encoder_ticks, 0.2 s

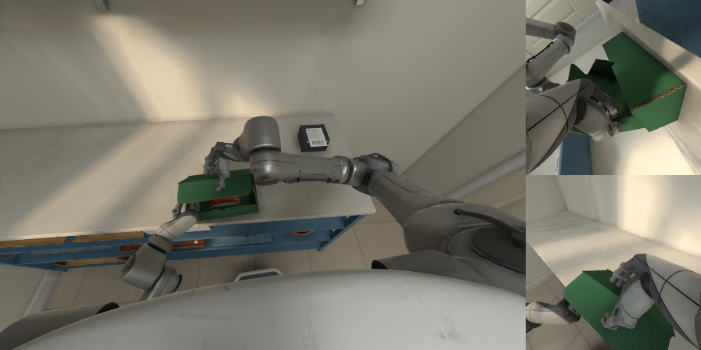R joints 44 28 -60 132 38 -79 88, 441 98 1008, -34 47 -81, 92 35 -19, 65, tips 12 10 134, 25 91 135, 6 91 135, -11 92 132. L joints -28 27 -26 122 -31 7 -41, 442 203 923, 99 10 -7, -11 99 -10, 2, tips 17 -39 134, 26 -56 135, 6 -57 135, -12 -57 131. Torso joints 791. Base. Head -8 56. Camera 123 -8 1477, 55 -8 -83, -14 -99 0
2551,2366,1371,3555,2484,1154,3048,65,12,10,134,25,91,135,6,91,135,-11,92,132,1731,2351,1756,3431,1695,2128,1580,2,17,-39,134,26,-56,135,6,-57,135,-12,-57,131,791,0,0,2048,1957,2686

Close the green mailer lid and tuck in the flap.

2536,2362,1358,3545,2463,1166,3042,65,12,10,134,25,91,135,6,92,135,-11,92,132,1724,2355,1753,3437,1690,2127,1576,2,17,-40,134,26,-58,135,6,-58,135,-12,-59,131,791,0,0,2048,1957,2684
